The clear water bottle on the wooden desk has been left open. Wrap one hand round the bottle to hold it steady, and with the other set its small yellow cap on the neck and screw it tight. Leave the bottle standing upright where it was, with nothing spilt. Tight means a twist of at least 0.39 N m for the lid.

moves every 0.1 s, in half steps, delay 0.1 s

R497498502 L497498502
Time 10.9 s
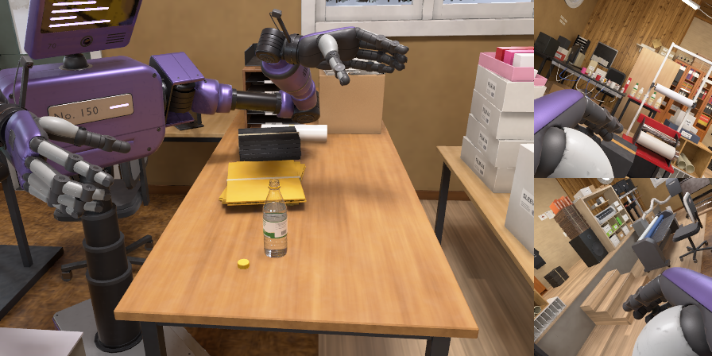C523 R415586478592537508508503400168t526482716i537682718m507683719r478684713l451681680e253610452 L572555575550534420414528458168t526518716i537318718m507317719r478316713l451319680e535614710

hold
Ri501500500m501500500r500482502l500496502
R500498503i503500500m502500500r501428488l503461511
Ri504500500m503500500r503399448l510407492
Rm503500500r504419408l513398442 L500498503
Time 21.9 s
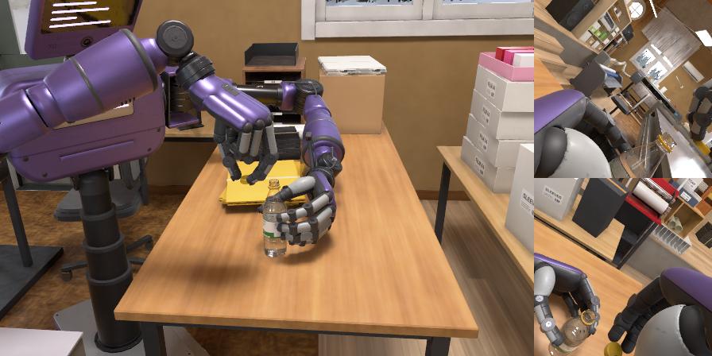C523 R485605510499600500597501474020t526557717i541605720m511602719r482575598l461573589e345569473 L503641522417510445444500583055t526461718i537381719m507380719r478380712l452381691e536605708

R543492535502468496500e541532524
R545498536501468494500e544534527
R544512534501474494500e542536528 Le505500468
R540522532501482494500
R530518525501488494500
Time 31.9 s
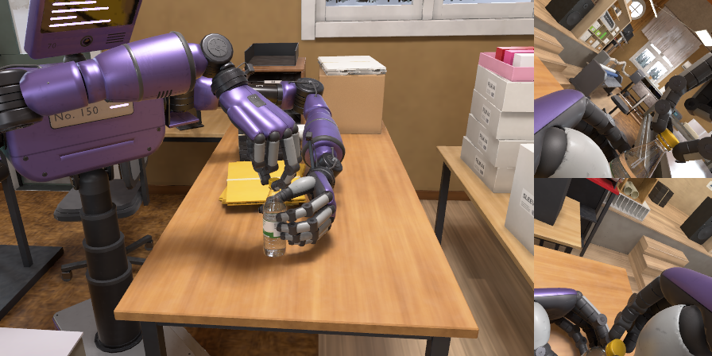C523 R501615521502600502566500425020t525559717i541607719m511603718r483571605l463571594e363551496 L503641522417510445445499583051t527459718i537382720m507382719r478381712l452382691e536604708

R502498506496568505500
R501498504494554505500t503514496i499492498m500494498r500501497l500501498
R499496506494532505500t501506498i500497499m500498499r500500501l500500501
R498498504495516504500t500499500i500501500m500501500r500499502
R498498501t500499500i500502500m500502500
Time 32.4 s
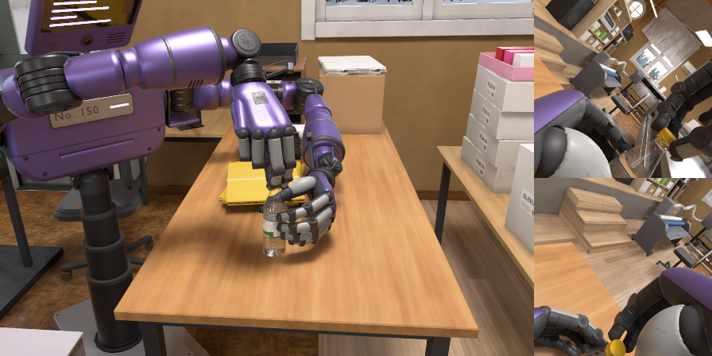C523 R501615522501600501529500404021t525557717i542606719m511603718r483572602l462571592e375548512 L503641522417509445445499583051t527459718i537382720m507382719r478381712l452382691e536604708

R498498501498496501500t500498500i500504500m500503500r500500501
R498498501500468500500t501497500i500504500m500504500 L498498501
R497498500500436500500t501495500i500505500m500508500r500499503l500499503 L498496501
R495498496502418499500t502495500i500503500r500499503l500500505 Li499512497r500501500
R495498496503412498500t501497500m500504501r500499503l500501505 L498494501
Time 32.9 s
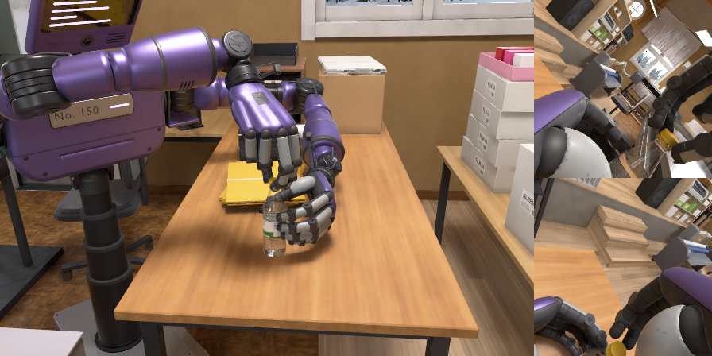C523 R501615521499600498558499418034t525552717i542613719m511611718r483571605l462570595e370548506 L502641522417510445444499583051t526459718i537382720m507382719r478381712l452382691e536604708

R496498498506418498500r500499504l500500504e438532414
R496496498506428498500l500500503e448522436
R494494499506434495500r499500504l501499502e461532447
R496494501506438495500r500500504l501499502
R496498498505442496500r500500504l501499502
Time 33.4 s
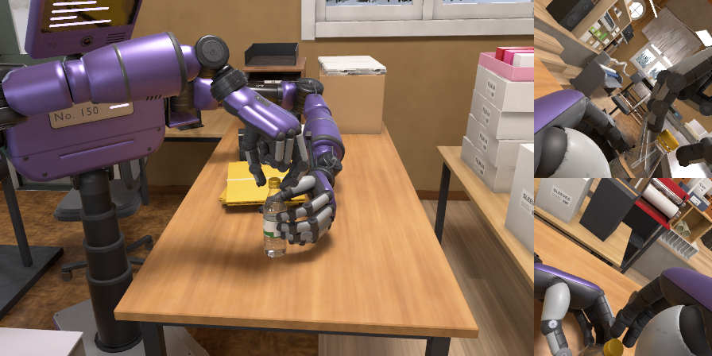C523 R501615521498600498599502485037t526550717i542613719m511613719r483569612l462570601e354553485 L503641522417510445444500583051t525459718i536383719m507381719r478381712l452382691e536604708

R498498497505460496500r500501503
R498498501505484496500r499501502l501499502e503532490
hold
Rr500500501
Lt502481496i500511497
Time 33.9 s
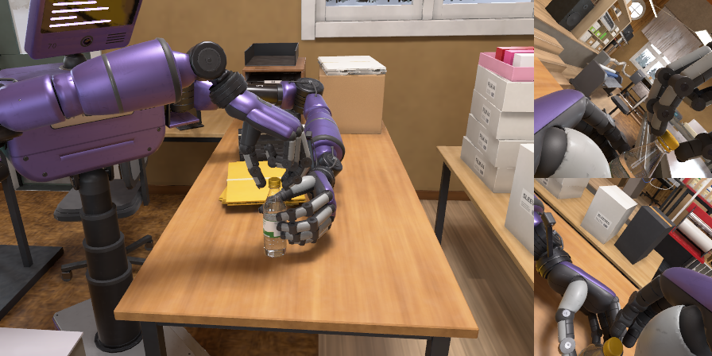C523 R501615520500600500600500504037t526550717i542613719m511613719r482570615l463569604e352558482 L503640522417510445444500583051t525459718i536383719m507381719r478381712l452382691e536604708

hold
hold
hold
R497498502
hold
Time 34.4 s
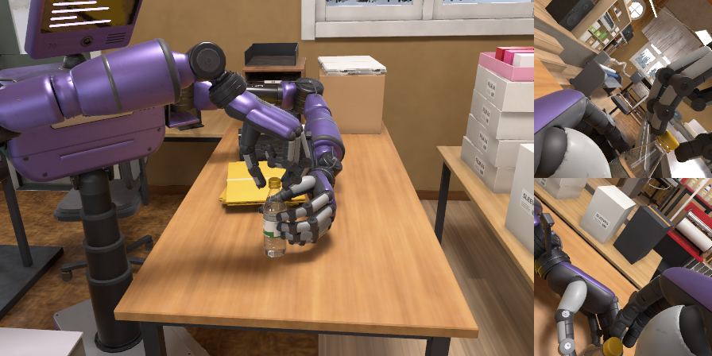C523 R501615520500600500600500504037t526550717i542613719m511613719r483570616l463569604e352558481 L503641522417510445444500583051t525459718i536383719m507381719r478381712l452382691e536604708

hold
hold
R496494505500494500500t500504500i500496500m500495500 Lt503478495i500513497m501506498
R498494507499488498500 Lt504472493i500516496m501507498r500503500
Rt500504500i500496500m500495500 Lt504471493
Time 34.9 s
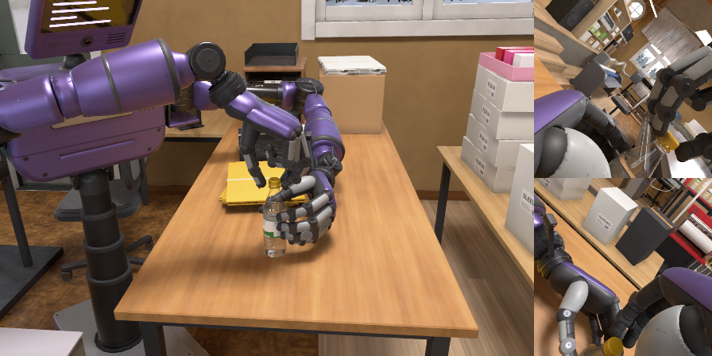C523 R501615520500600500600500507033t526552717i542611719m511610719r483570616l463569604e352558481 L503641522417510445444500583050t525459718i536383719m507382719r478381712l452382691e536604708

R498498504500498500500t500504500i500501500m500495500 Lt504469492i499519495m500510497r500504499l500503500
Ri500501500m500495500
Rt500504500m500495500
Rt500504500m500495500
R497496502500504500500t500499500m500499500
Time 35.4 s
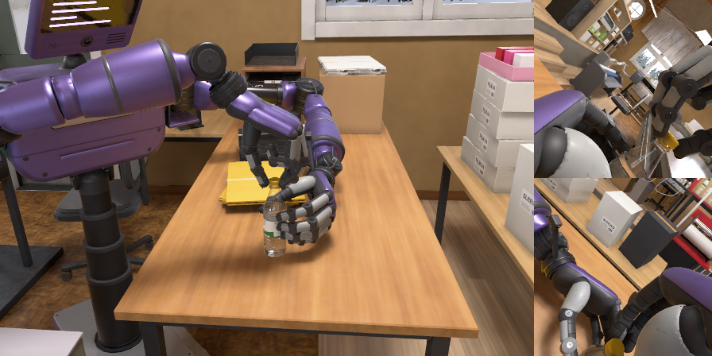C523 R501615521500600500600500509024t526557718i542611719m511603720r483570616l463569604e352559481 L503641522417510445444500583049t526458717i536383719m507383719r478382712l452385691e536604708

R495496504500518500500t501507498i499496499m500496498r500501498l500500498
R495498504500536500500t502518495i498491498m500491496r500500495l500500496
R496496505498550501500t503527491i498487496m499487493r500500495l501501496
R495496506498558501500t503527491i498486496m499487494r500500495l501501496
R498496507497562500500t503527491i498485496m499487494r500500495l501501496
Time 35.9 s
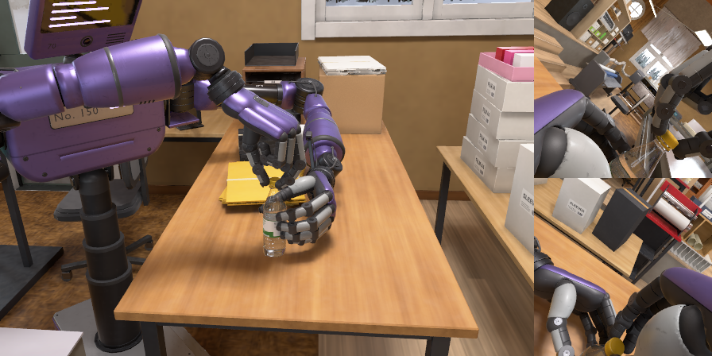C523 R501615521500600501596500472017t526561716i542610719m510600718r483570610l463570599e352549485 L503640522417510445445500583049t526458717i536383719m507383719r478382712l452385691e536604708

R498498507496560501500r500501495l501501496
R498496507495558504500r500501495l501501496e555490561
R501496507495558504500t506526491r499501495l500501496e565520558
R501498507498554504500r499501495l500501496
R499498506498552504500
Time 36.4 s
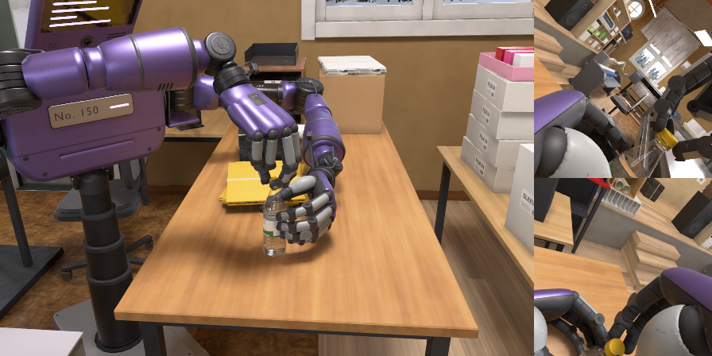C523 R501615522502600501569500428016t521561716i542607719m510600718r483571603l462572593e360544496 L503640522417510445445500583048t526457717i536383719m507382719r478382712l452385691e536604708

R499496506495546504500t511526491r500502497l500501497
R501496507495540504500
R498496504497528502500t514526492m500485494r499502498
Rt515526492r499503498
Rt516526492
